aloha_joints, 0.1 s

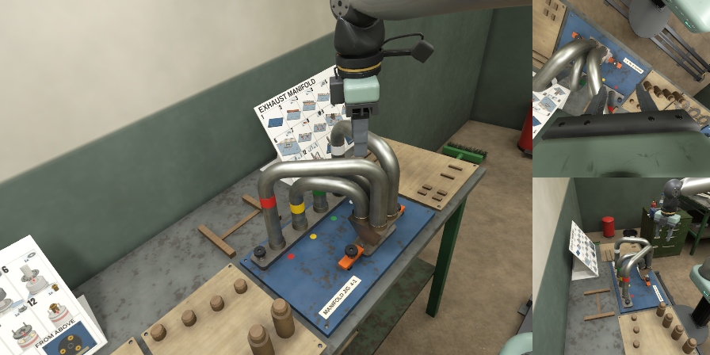R joints 24 -1 18 99 0 81 -46, 432 -41 370, 0 0 -100, -64 77 0, 53. Torso joints 535. Base. Camera 138 376 675, 67 -47 -58, -66 -73 -16
[0.418, -0.012, 0.312, 1.735, 0.003, 1.420, -0.805, 0.48, 0.535, 0.000, 0.000, 0.000]

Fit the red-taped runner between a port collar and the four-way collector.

done
